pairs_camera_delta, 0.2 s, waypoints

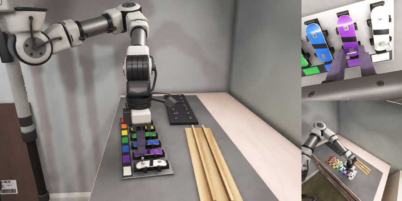R -28 130 639, 2 95 31, 14 30 -94, 24. Base. Camera 375, -2 -95 -31

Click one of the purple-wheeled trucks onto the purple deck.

position x=+0 y=+6 z=+2 grip=-24 | base forward=+0 left=+0 turn_left=+0.0
